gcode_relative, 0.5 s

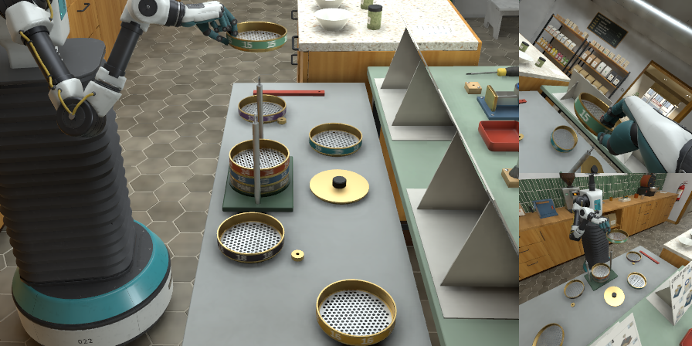R 530 -274 362, 55 10 -83, 81 15 56, 1, tips 15 38 124, 23 53 125, 7 53 125, -10 42 56, -22 41 51. Base. Camera 471 -1723 878, 7 84 -54, 99 -10 -2

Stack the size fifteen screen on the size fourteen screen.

G91 G1 X-20.2 Y-85.4 Z-22.7 A0.2 B-0.2 C-20.3 S0.0
